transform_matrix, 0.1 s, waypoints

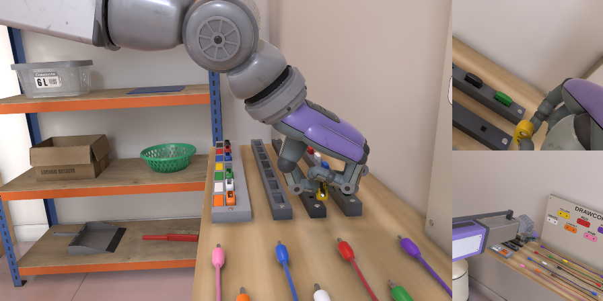R 760 168 34, -5 16 -99, 97 23 -1, 0, tips 18 36 103, 19 59 104, 7 33 78, -8 30 70, -17 31 63. Base. Camera 740 -242 212, -22 94 -28, 98 21 -5
matrix: -0.224 0.974 -0.046 0.760 0.960 0.228 0.161 0.168 0.167 -0.008 -0.986 0.034; gripper: 0.000; thumb: 0.018 0.036 0.103; index: 0.019 0.059 0.104; middle: 0.007 0.033 0.078; ring: -0.008 0.030 0.070; little: -0.017 0.031 0.063
base: 0.000 0.000 0.000

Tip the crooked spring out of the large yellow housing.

matrix: -0.202 0.974 -0.101 0.761 0.879 0.226 0.421 0.170 0.433 -0.003 -0.902 0.034; thumb: 0.018 0.037 0.102; index: 0.020 0.056 0.102; middle: 0.007 0.033 0.077; ring: -0.008 0.030 0.069
base: -0.001 0.000 0.000
